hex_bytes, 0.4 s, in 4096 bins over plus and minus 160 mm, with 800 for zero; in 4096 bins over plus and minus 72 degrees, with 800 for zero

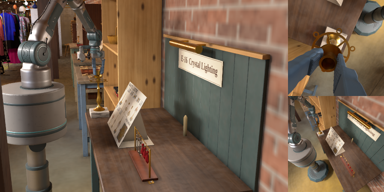R -320 386 2189, 0 100 -2, -95 0 -32, 29. Base. Camera 681, 0 24 97, 100 0 0

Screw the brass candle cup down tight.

77F7C28067F27F8D3BB72800800800
